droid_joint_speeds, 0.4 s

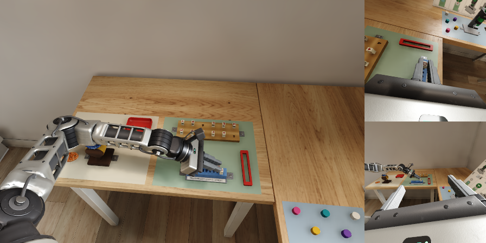R joints 5 26 54 141 -68 90 -28, 300 -252 289, 59 80 -7, 80 -57 18, 110. L joints 44 60 -55 112 -120 38 10, 520 173 68, 63 -52 -58, -63 -77 0, 12. Torso joints 323. Camera 259 -53 715, 33 53 -78, 83 -55 -3

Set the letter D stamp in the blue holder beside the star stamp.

[0.00, 0.00, 0.00, 0.00, 0.00, 0.00, 0.00, 0.00, -0.02, 0.00, 0.00, -0.01, -0.02, -0.02, 0.00, 1.00, 0.000]
